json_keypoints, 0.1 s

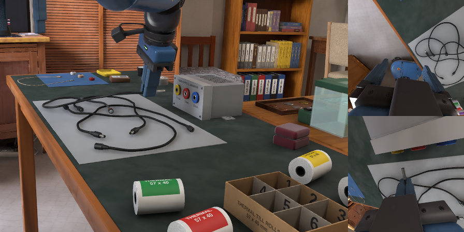R 663 -180 50, 23 23 -95, -66 -67 -33, 6. L 595 109 180, 0 0 -100, 0 -100 0, 94. Camera -208 -505 251, 92 28 -27, 30 -95 4
{"right": {"points": [635.9, -207.9, 163.8, 672.0, -171.7, 54.5, 654.9, -189.0, 46.1]}, "left": {"points": [595.4, 109.4, 300.2, 595.4, 52.4, 180.1, 595.3, 166.4, 180.2]}}

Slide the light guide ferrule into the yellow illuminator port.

{"right": {"points": [647.5, -220.0, 162.9, 684.0, -184.6, 53.7, 670.4, -198.2, 46.7]}, "left": {"points": [595.3, 109.5, 300.1, 595.3, 52.5, 180.1, 595.2, 166.5, 180.1]}}
